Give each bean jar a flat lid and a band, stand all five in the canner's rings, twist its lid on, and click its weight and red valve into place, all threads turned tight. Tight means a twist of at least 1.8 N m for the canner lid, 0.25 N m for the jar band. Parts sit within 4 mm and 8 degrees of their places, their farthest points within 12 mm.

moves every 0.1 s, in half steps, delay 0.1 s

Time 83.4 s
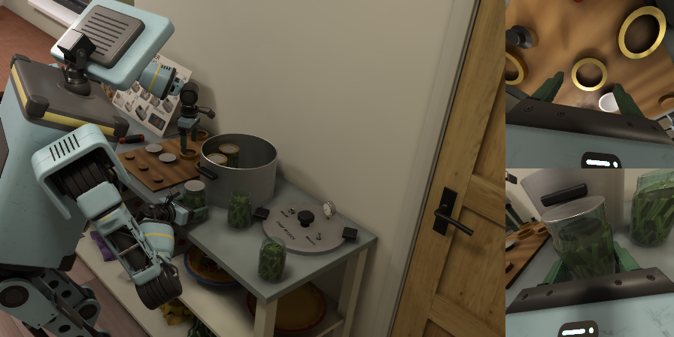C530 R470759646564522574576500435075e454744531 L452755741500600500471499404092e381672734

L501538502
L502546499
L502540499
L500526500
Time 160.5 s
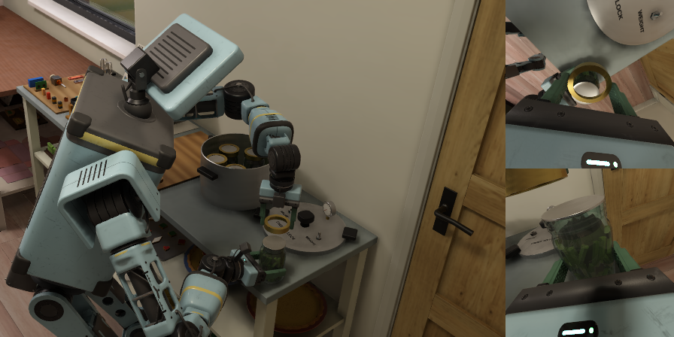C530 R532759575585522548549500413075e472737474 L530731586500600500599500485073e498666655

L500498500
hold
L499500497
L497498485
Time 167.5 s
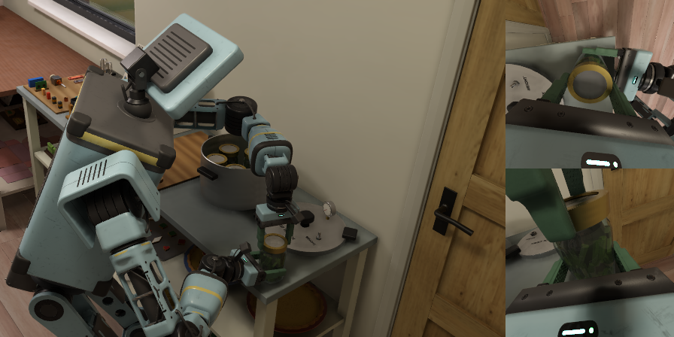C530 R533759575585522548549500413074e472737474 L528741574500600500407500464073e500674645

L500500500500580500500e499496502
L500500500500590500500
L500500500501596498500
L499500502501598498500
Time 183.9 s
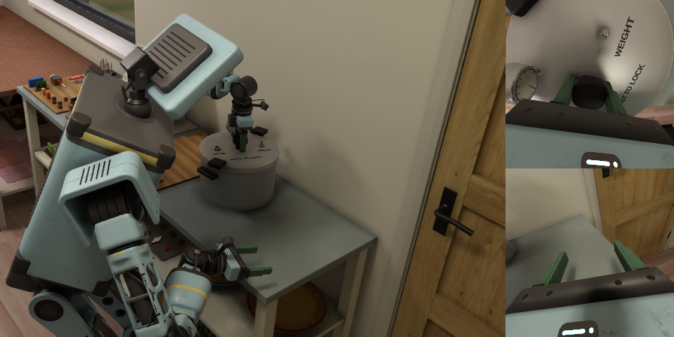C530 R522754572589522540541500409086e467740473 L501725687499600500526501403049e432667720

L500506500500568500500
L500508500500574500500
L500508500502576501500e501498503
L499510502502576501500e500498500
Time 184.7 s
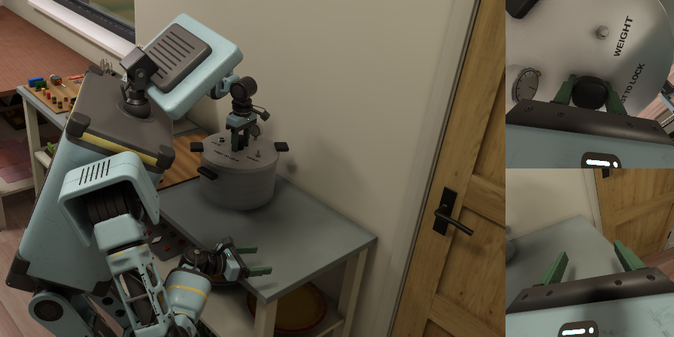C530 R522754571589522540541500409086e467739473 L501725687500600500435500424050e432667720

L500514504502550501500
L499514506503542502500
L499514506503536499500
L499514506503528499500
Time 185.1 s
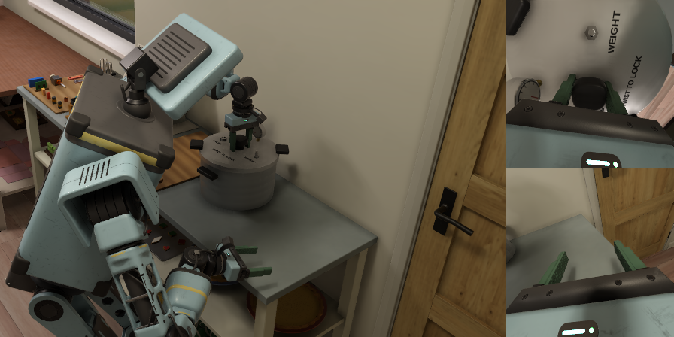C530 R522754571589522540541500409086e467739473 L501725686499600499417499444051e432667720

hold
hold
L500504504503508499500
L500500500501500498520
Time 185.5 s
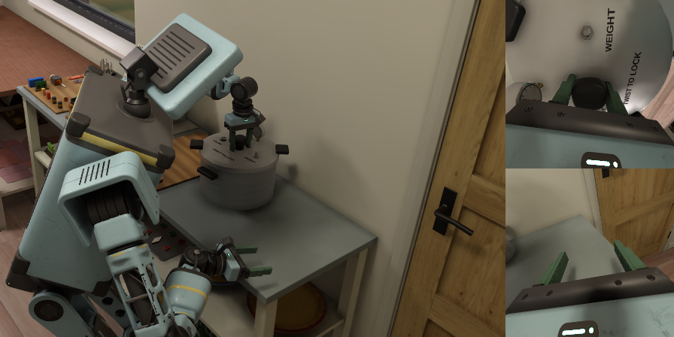C530 R522754571589522540541500409086e467739473 L501725686499600499414499448052e432667720

L500498500501498498500
hold
hold
hold
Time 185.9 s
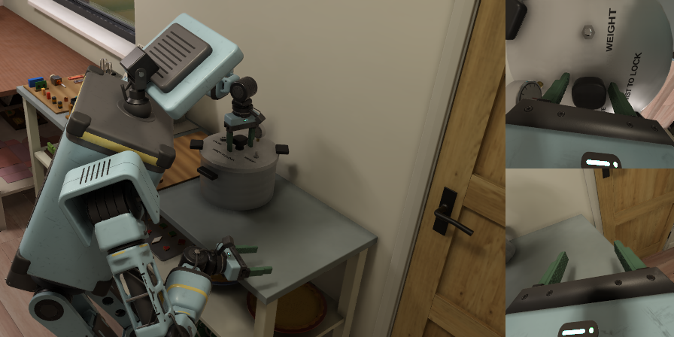C530 R522754572589522540541500409086e467739473 L501725686500600500415499447072e432667720

hold
L500476500
L500450500
L499424502
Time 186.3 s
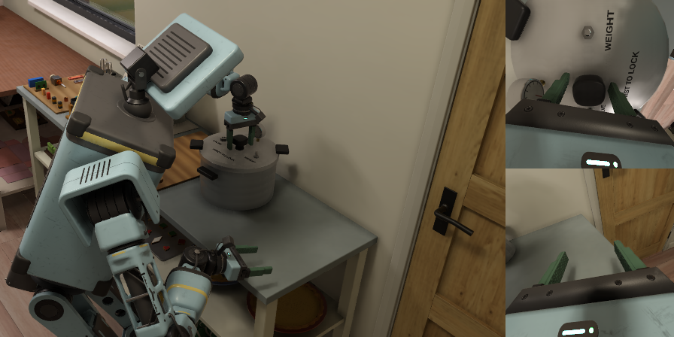C530 R522754572589522540541500409086e467739473 L501721686500600500415500448072e432667720

L495410509500496500468e496472495
L487426534500486500500e481482501
L478454561499474502500
L468484586499464502500
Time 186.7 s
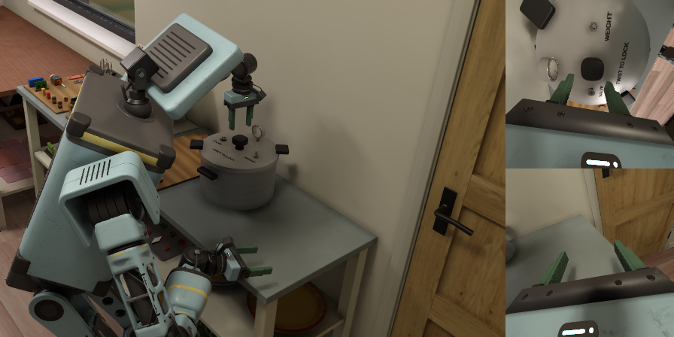C530 R522754572589522540541500409086e467740473 L499706691500600500419500442049e430663720

L462500601500458500500
L458510607502454501500
L461510607502454501500
L462512605502454501500
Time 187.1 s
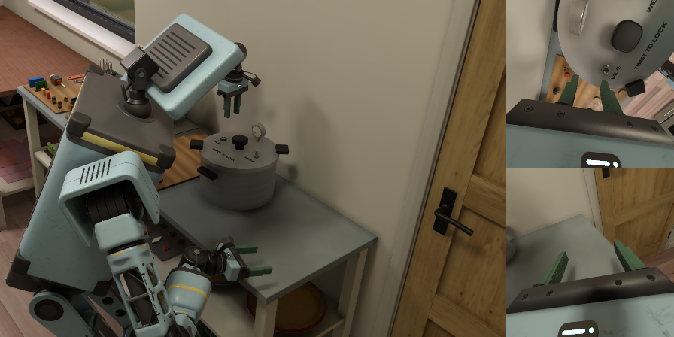C530 R522754572589522540541500409086e467740473 L491705713499600500441499419040e419669722

L462518605500456500500
L463538599500460500500
L466558589502462501500
L470570582502464501500
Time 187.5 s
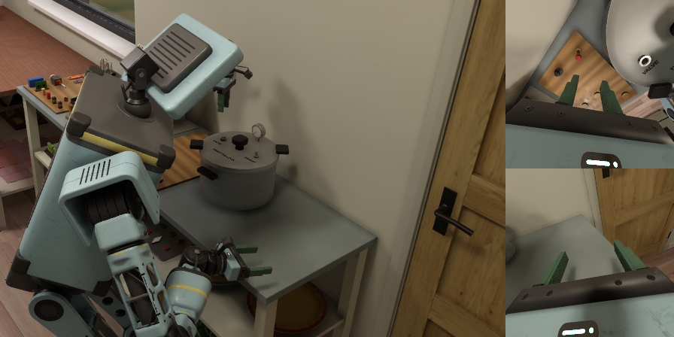C530 R522754572589522540541500409086e467740473 L483711734499600499469499405040e411674722

L472576579503466499500
L473578577501468498500
L472578576501468498500
L473578574500468500500
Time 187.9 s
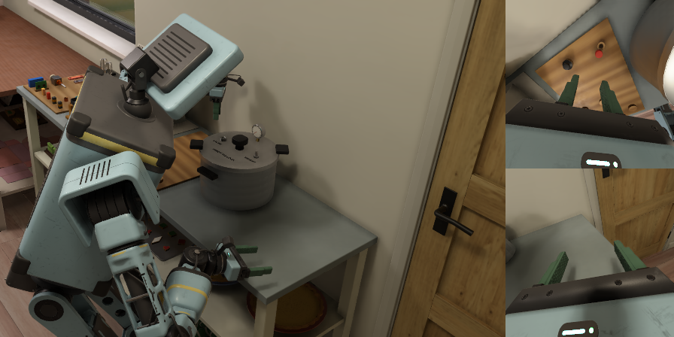C530 R522754572589522540541500409086e467740473 L477728752499600499495499400040e407677721

L475574571502470501500
L482560559503476499500
L487542541501484498500
L492522521501492498500
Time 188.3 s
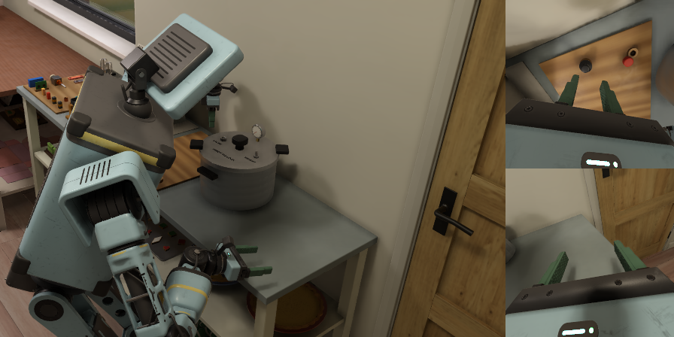C530 R522754572589522540541500409086e467740473 L472742766499600500515500401040e409677721

hold
hold
L503500499500500500500
hold
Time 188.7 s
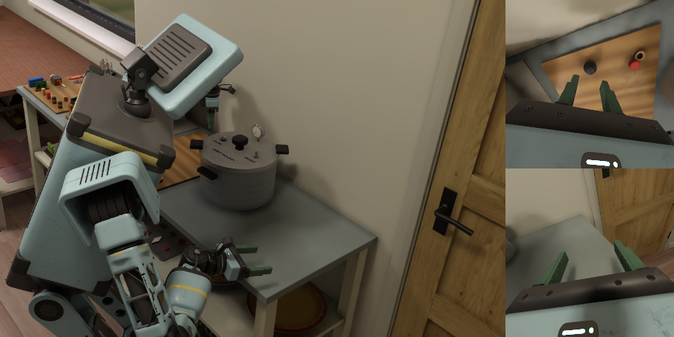C530 R522754572589522540541500409086e467740473 L471744767500600500517500402040e410677721

L500500500
L500502500
L501516498
L501534498499500502500
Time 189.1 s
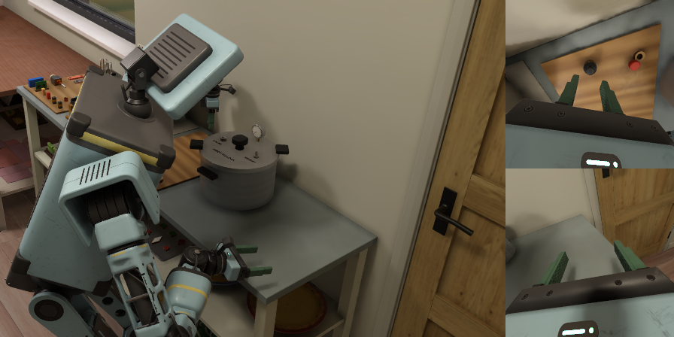C530 R522754572589522540541500409086e467740473 L471744767500600500517500402040e410676722

L502548501
L503556502
L503552499
L503540499
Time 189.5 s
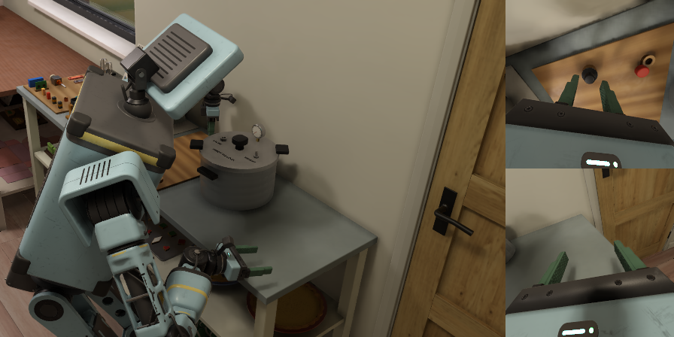C530 R522754572589522540541500409086e467740473 L471755767499600500517500402040e414677722

L502522501
hold
hold
L500500500500500500470
hold
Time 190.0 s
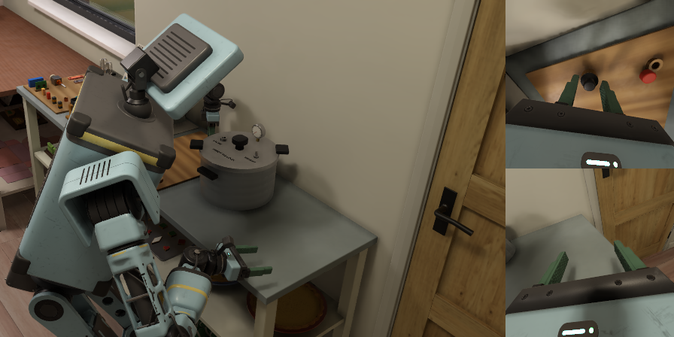C530 R522754572589522540541500409086e467740473 L472759767499600500518500402040e416677722

hold
hold
hold
hold
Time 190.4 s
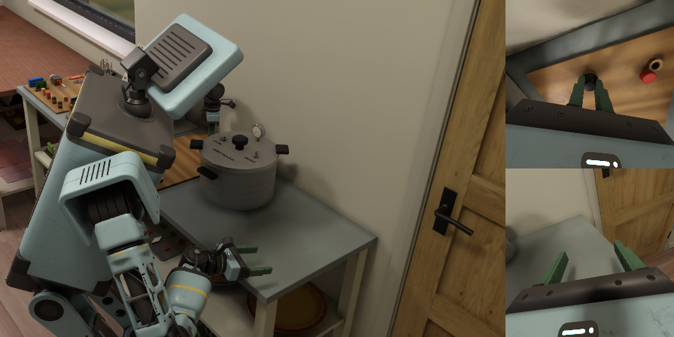C530 R522754572589522540541500409086e467740473 L472759767499600500518500402019e417677722

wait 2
L500476496
L501450491500498500500
L500422479501492498500
L502406469500488500500
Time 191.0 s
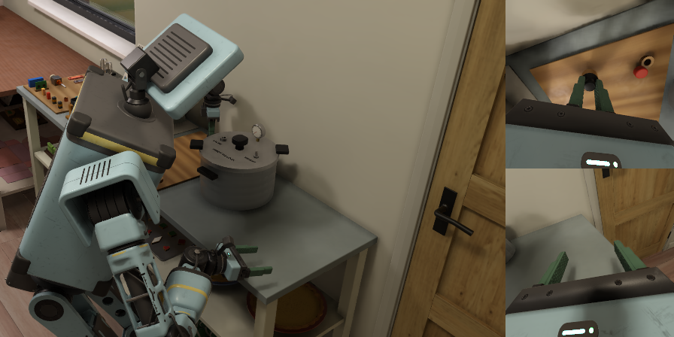C530 R522754572589522540541500409086e467740473 L472752766499600500519500402019e414677722

L504402454500486500500
L507406441500482500500
L511414430500476500500
L514420420497474501500
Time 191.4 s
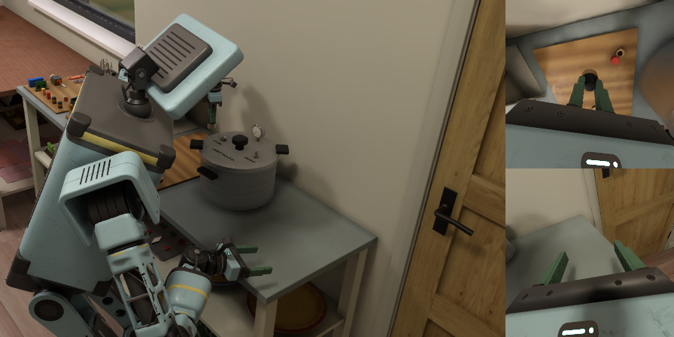C530 R522754572589522540541500409086e467740473 L473732755500600501531501405019e405677721

L518428413497472501500e497504498
L523436409498470499500e507502500
L528444405498468499500e513494501
L533448401498468499500e524486502
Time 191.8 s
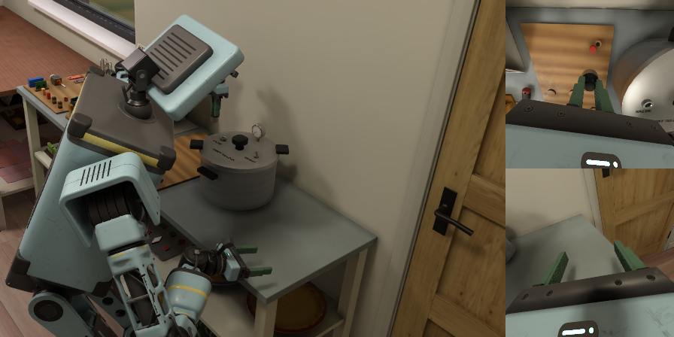C530 R522754572589522540541500409086e467740473 L477717737500600501550501414019e403677721

L538456399499466502500e539484504
L543460400499466502500
L549462401497466501500
L552464403498466499500
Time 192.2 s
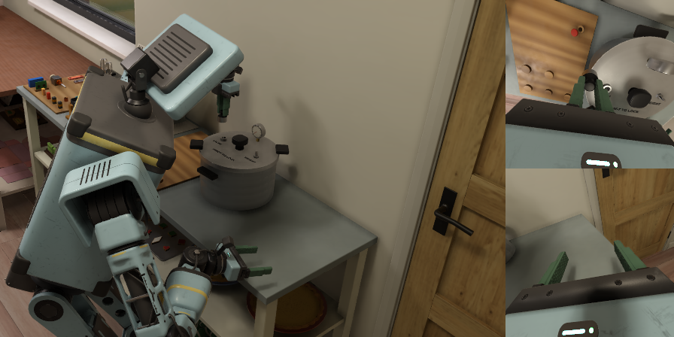C530 R522754572589522540541500409086e467740473 L485707716499600501570501429019e411674722

L558470404498464499500
L562476406498464499500e578462490
L565484408498464499500e581460485
L568492412498464499500e581460480
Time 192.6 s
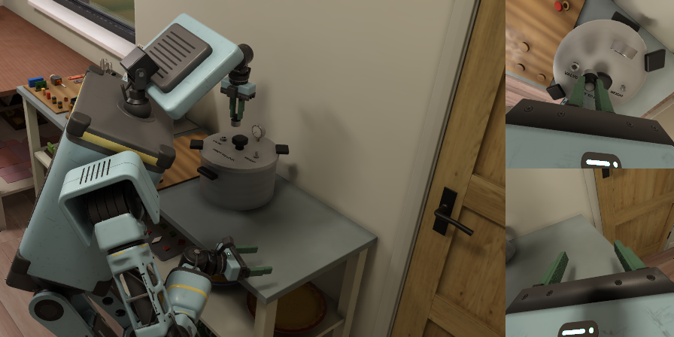C530 R522753572589522540541500409086e467739473 L498701695499600500586501450019e426667721

L571510419500464500500
L569522427500468500500
L553536445500476500500
L533536468499484497500
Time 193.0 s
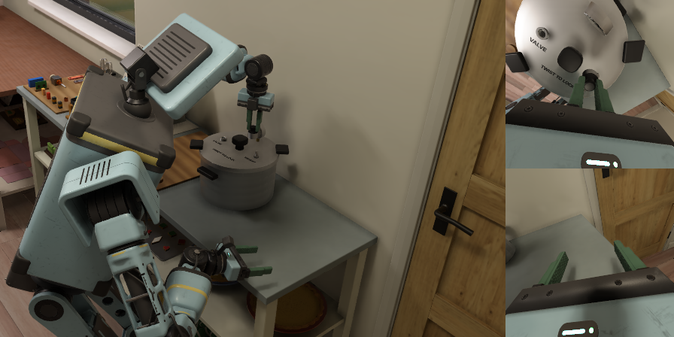C530 R522754572589522540541500409086e467739473 L513704679498600500596502472019e445660716

L514524488
L502508497
hold
hold
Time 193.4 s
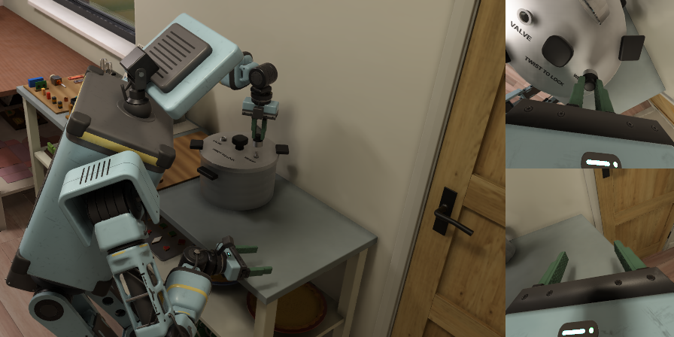C530 R522754572589522540541500409086e467739473 L515709676500600500597500477019e449661714

L499510495
L500522488
L499532490
L500532493
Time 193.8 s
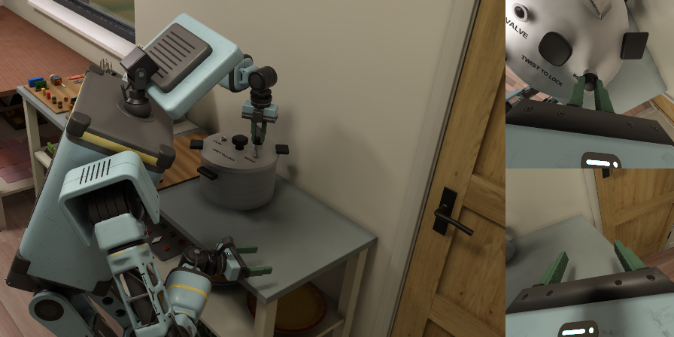C530 R522754572589522540541500409086e467739473 L515712674500600500597500477019e450662714

L499528497
L500522500
L500512500
hold
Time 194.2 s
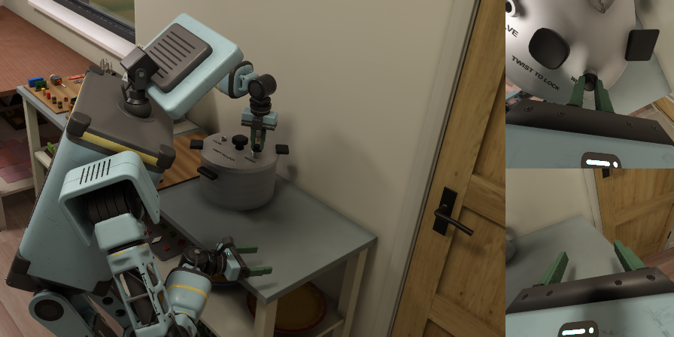C530 R522754572589522540541500409086e467739473 L515717674500600500597500477019e450664714

hold
L500512500499500502500
L500520500
L500526500
L499532502
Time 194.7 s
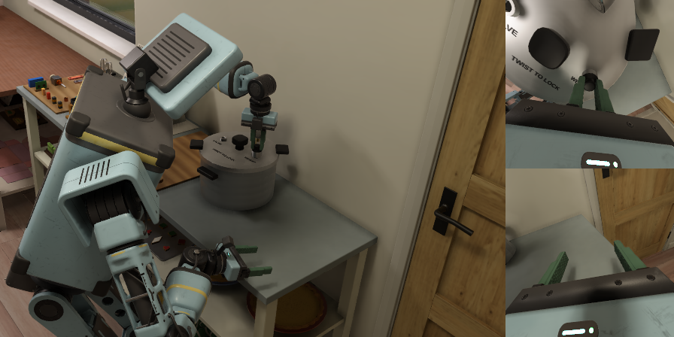C530 R522754572589522540541500409086e467739473 L515717674500600500597500477019e450664714

L499534502e503504499
L499534502
hold
L502534501
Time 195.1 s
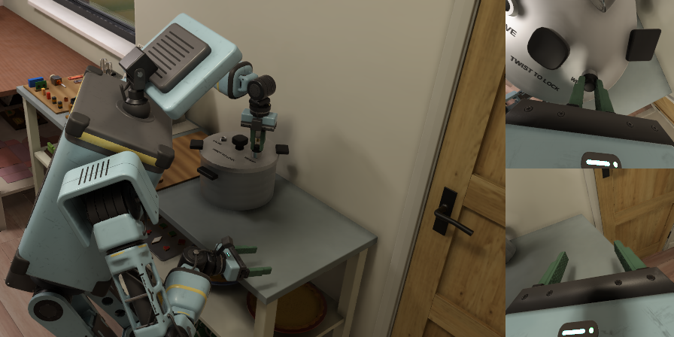C530 R522754571589522540541500409086e467740473 L515718674500600500597500477019e450664714

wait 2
L502518501
L502504501
L502498501
L502496501
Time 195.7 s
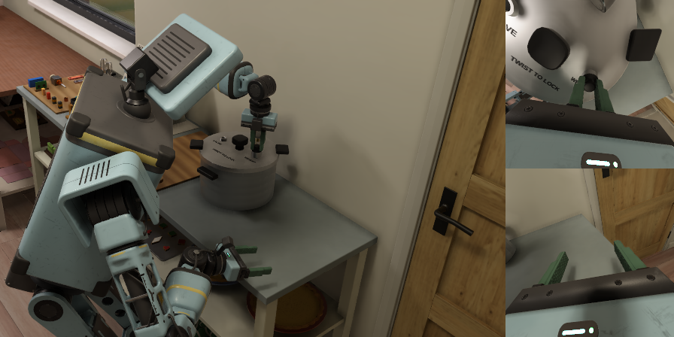C530 R522754572589522540541500409086e467740473 L515718674499600500597501477019e450664714

hold
hold
hold
L502496501500500500521
hold
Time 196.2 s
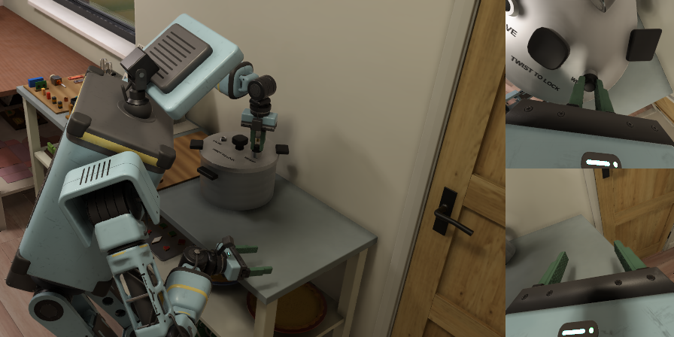C530 R522754572589522540541500409086e467740473 L515718674499600500597501477019e450664714

hold
hold
hold
hold
L499478502
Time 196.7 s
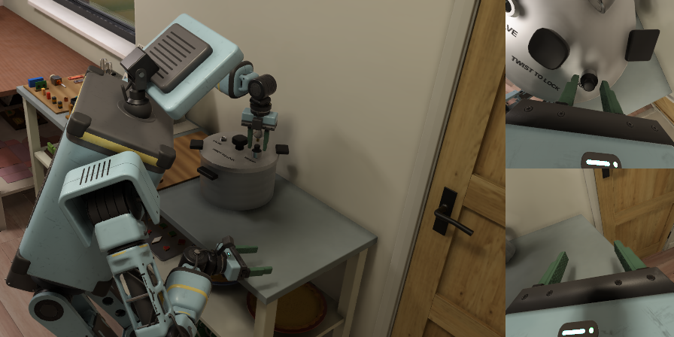C530 R522754572589522540541500409086e467740473 L515717674499600500597501477040e450663714

L496450507500496500500
L489426523500488500500
L478418545500478500500
L468428570500468500500e455484513
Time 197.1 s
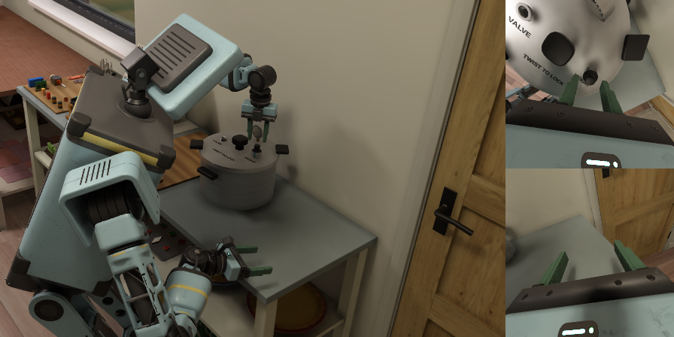C530 R522754572589522540541500409086e467740473 L514708676499600500598501481040e448661714

L461446586500458500500
L457466598500452500500
L454484603501452503500
L455506604501452503500
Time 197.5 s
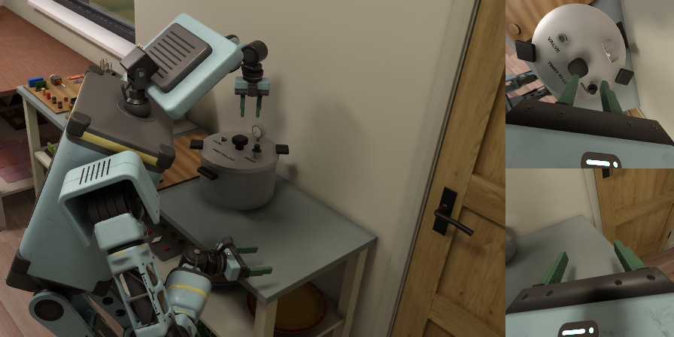C530 R522754572589522540541500409086e467739473 L506695693500600499599500510040e437661718

L458526599500454500500
L461548591500456500500
L463566583502460501500
L468580574502466501500
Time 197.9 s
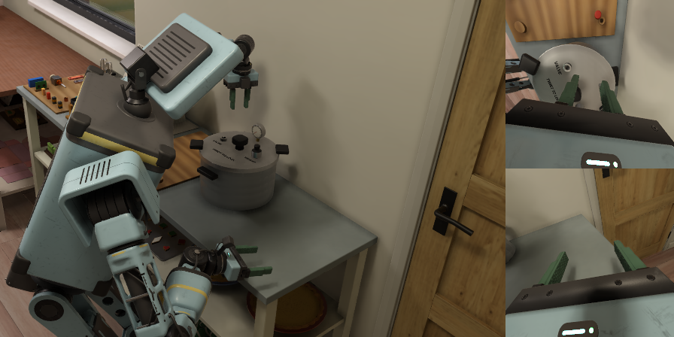C530 R522754572589522540541500409086e467739473 L497700714499600499590501543040e424667721

L470588566502470501500
L473594558501472498500
L478596554501474498500
L480600551500476500500
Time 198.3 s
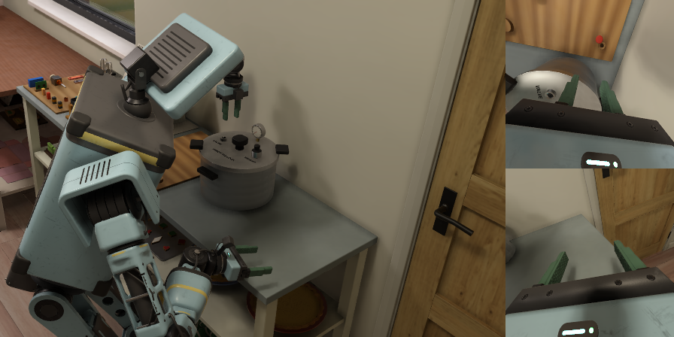C530 R522754572589522540541500409086e467739473 L491719729499600499577501564040e415673722

L481600544500478500500
L482594538500482500500
L486582531503486499500
L489570526503488499500
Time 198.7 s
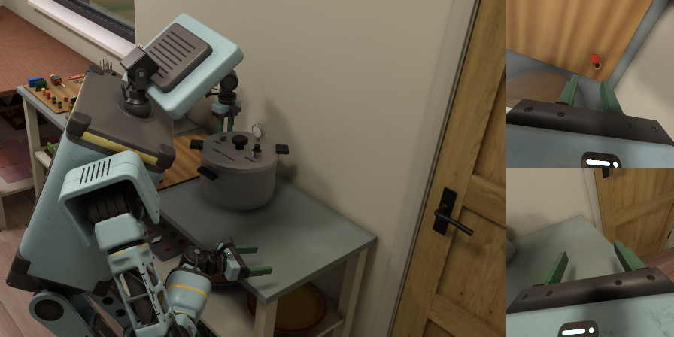C530 R522754572589522540541500409086e467739473 L486740739499600499565501576040e413675722

L492556521500490500500
L496532511
hold
hold
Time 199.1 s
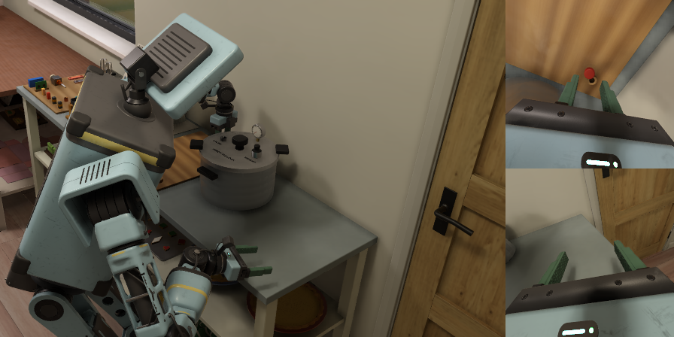C530 R522754572589522540541500409086e467739473 L484752743499600500560501580040e414676722

hold
L500520500501500498500
L497540501
L497548501
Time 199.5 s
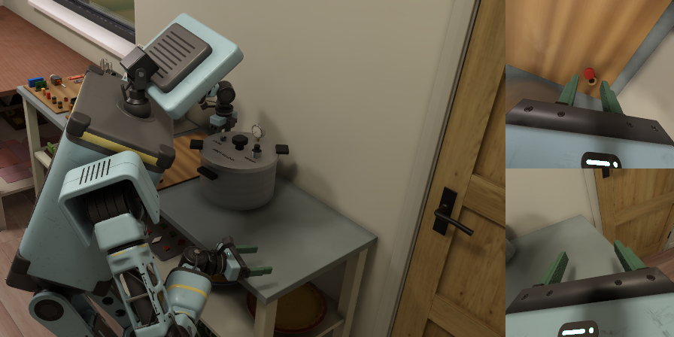C530 R522754572589522540541500409086e467739473 L484753743499600500560500580040e414676722

L498544499
L501526498
L500508500
hold
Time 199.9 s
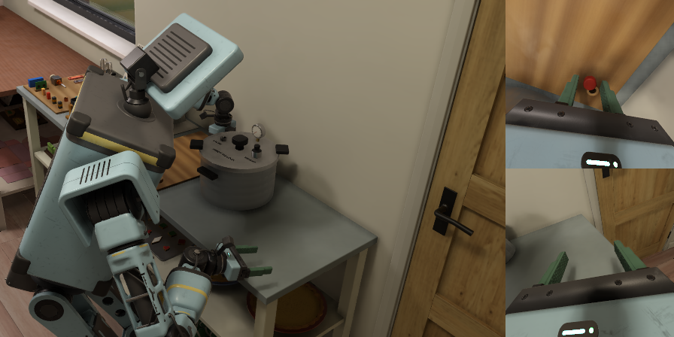C530 R522754572589522540541500409086e467739473 L484762743500600500560500580040e416677722

L498500499500500500471
hold
L500502500
hold
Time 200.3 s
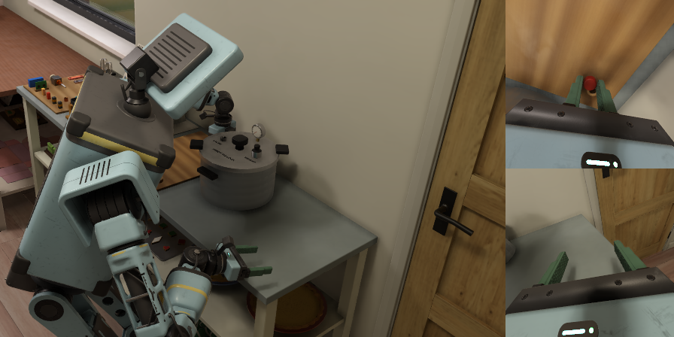C530 R522754572589522540541500409086e467739473 L484762743500600500560500580023e416677722

hold
hold
L500480500
L500454500
L500426496
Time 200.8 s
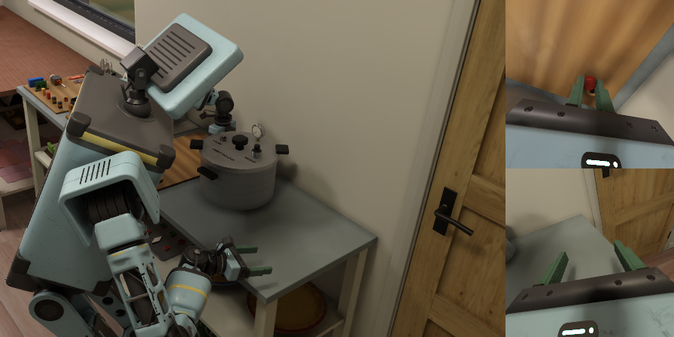C530 R522754572589522540541500409086e467739473 L483761743499600500560500580021e416677722

L500408493
L498398487500502500500
L498396480500504500500
L500396472499506502500
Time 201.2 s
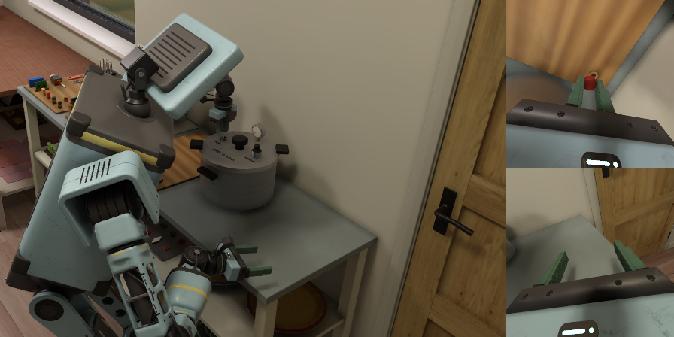C530 R522754572589522540541500409086e467739473 L484742742500600500561500580021e410676721

L501400463499506502500
L501406452499508502500
L500414440500512500500
L501430424500516500500
